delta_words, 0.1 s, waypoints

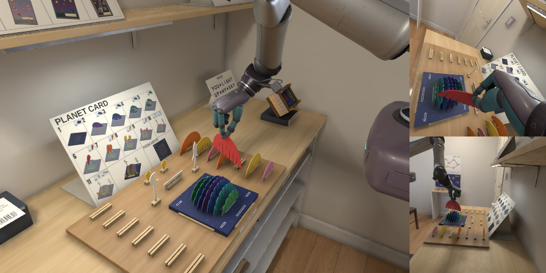R 64 411 776, -9 100 -4, -92 -10 -37, 0, tips 15 39 124, 17 51 126, 6 44 65, -10 42 58, -22 41 52. Base. Camera 632, 1 48 88, 100 -1 0

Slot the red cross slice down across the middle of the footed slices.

R left 29 down 13 near 56 tipnear 1 ccw 24t501507498i501493497m500500500r500499500l501499501 B500500500
